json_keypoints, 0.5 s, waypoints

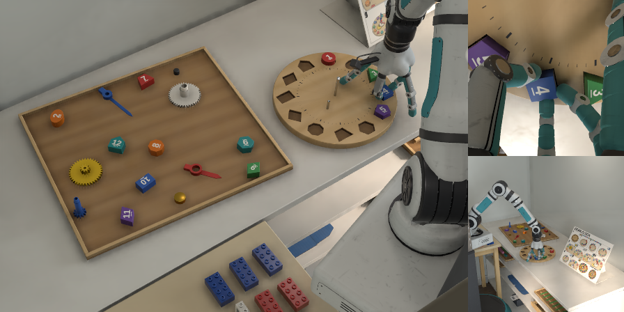R 368 -401 34, 1 0 -100, 12 -99 0, 26, tips 0 -22 146, 94 -31 144, 12 16 146, -12 18 146, -89 -29 145. Base. Camera -101 772 1316, 38 -48 -79, -77 -64 2
{"arm": {"points": [366.4, -401.1, 154.4, 364.8, -377.8, 34.4, 370.3, -423.9, 34.3], "thumb": [0.0, -22.1, 146.1], "index": [94.3, -30.6, 143.6], "middle": [11.7, 15.7, 145.8], "ring": [-12.2, 18.3, 145.9], "little": [-89.3, -29.2, 145.3]}, "base": [0.0, 0.0, 0.000]}

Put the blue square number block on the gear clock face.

{"arm": {"points": [366.2, -401.1, 153.6, 364.0, -371.6, 33.7, 370.9, -430.1, 33.6], "thumb": [0.0, -27.9, 146.3], "index": [97.8, -31.6, 141.3], "middle": [15.9, 21.1, 146.0], "ring": [-16.6, 22.9, 146.1], "little": [-93.3, -30.2, 143.3]}}
